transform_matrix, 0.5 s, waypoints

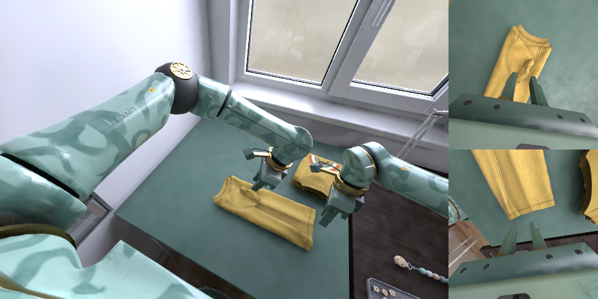R 452 -147 93, -27 1 -96, 95 -19 -27, 27. L 468 71 108, -8 29 -95, 98 18 -3, 27. Base. Camera 148 34 597, 61 29 -73, 43 -90 0
right matrix: 0.182 0.946 -0.268 0.452 0.983 -0.186 0.010 -0.147 -0.041 -0.265 -0.963 0.093; gripper: 0.027
left matrix: -0.168 0.982 -0.082 0.468 0.938 0.184 0.293 0.071 0.303 -0.028 -0.953 0.108; gripper: 0.027
base: 0.000 0.000 0.000

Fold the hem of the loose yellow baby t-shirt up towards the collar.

right matrix: 0.473 0.862 -0.180 0.462 0.877 -0.481 0.001 -0.150 -0.086 -0.159 -0.984 0.092; gripper: 0.031
left matrix: -0.494 0.867 0.062 0.431 0.858 0.474 0.199 0.028 0.143 0.151 -0.978 0.109; gripper: 0.031
